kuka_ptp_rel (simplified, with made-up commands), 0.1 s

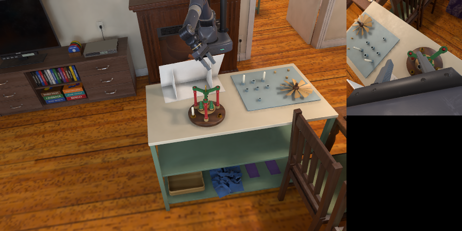R joints 22 52 46 -142 -76 -85, 694 -114 315, 35 51 -79, 82 -57 -1, 60. Torso joints 567. Base. Camera 1962 -383 1112, -75 1 -67, 11 99 -11

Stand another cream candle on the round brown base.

SET_base({forward 0.8, left 25.5, turn_left -0.03})
